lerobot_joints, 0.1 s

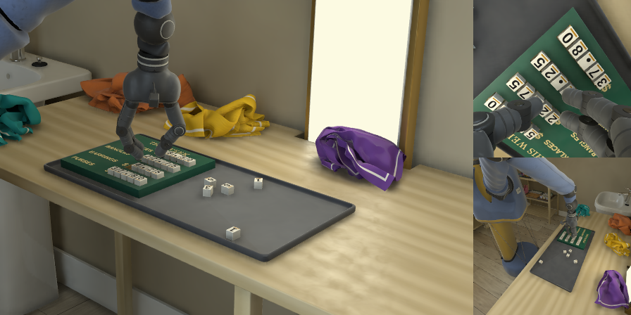R joints -35 132 22 127 -45 11 43, 624 -359 69, 11 11 -99, -37 93 6, 21, tips 0 -23 177, 15 21 178, -15 21 178. Torso joints 578. Base. Camera -769 -947 629, 90 26 -36, 29 -96 2
{"j1.pos": -35.1, "j2.pos": 132.0, "j3.pos": 21.9, "j4.pos": 127.3, "j5.pos": -45.2, "j6.pos": 11.1, "j7.pos": 43.2, "grip.pos": 14, "thumb_x.pos": 0.0, "thumb_y.pos": -22.7, "thumb_z.pos": 176.6, "index_x.pos": 15.2, "index_y.pos": 21.2, "index_z.pos": 177.7, "middle_x.pos": -15.2, "middle_y.pos": 20.8, "middle_z.pos": 177.7, "t1.pos": 578.0, "forward.pos": 0.0, "left.pos": 0.0, "turn_left.pos": 0.0}

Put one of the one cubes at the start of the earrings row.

{"j1.pos": -34.0, "j2.pos": 130.7, "j3.pos": 20.5, "j4.pos": 126.0, "j5.pos": -49.0, "j6.pos": 10.2, "j7.pos": 61.8, "grip.pos": 14, "thumb_x.pos": 0.0, "thumb_y.pos": -23.0, "thumb_z.pos": 176.6, "index_x.pos": 15.2, "index_y.pos": 21.5, "index_z.pos": 177.7, "middle_x.pos": -15.2, "middle_y.pos": 21.2, "middle_z.pos": 177.7, "t1.pos": 578.0, "forward.pos": 0.0, "left.pos": 0.0, "turn_left.pos": 0.0}
